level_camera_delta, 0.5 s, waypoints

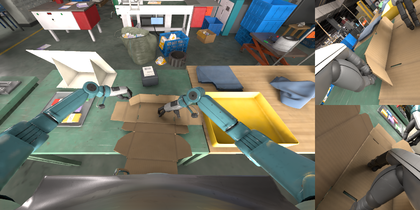R 73 562 322, 0 100 1, -99 0 11, 96, tips 15 -12 123, 21 106 124, 4 106 125. L -180 525 428, 29 94 17, -82 34 -46, 0, tips 14 -46 122, 21 -49 125, 5 -48 124. Base. Head 0 54. Camera 1378, 0 81 58, 100 0 0

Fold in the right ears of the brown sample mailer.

R503510500498501495500t500500500i500500500m497498502 L580497473500500499500t507468481i497524486m500511493 B500500500 E499500
